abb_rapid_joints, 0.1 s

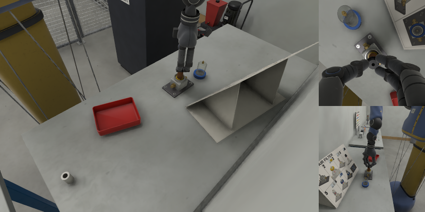R joints 114 -18 -144 96 -28 17 -98, 660 199 122, 0 -1 -100, 50 -86 1, 13, tips 0 -18 176, 15 17 178, -15 18 177. Torso joints 900. Camera 854 -370 590, -28 56 -78, 87 49 4
MoveAbsJ [113.6,-17.6,-144.1,96.2,-28.0,16.9,-98.3], vmax, fine, tool0;
g_MoveTo 12.9;
Set_thumb [0.0,-17.5,175.7];
Set_index [15.2,17.4,178.1];
Set_middle [-15.2,18.3,177.5];
Set_torso [899.7];

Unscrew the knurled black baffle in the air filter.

MoveAbsJ [115.0,-19.3,-146.7,96.7,-23.7,17.5,-122.3], vmax, fine, tool0;
g_MoveTo 0.0;
Set_thumb [0.0,1.8,166.9];
Set_index [15.2,0.1,171.0];
Set_middle [-15.2,3.3,171.4];
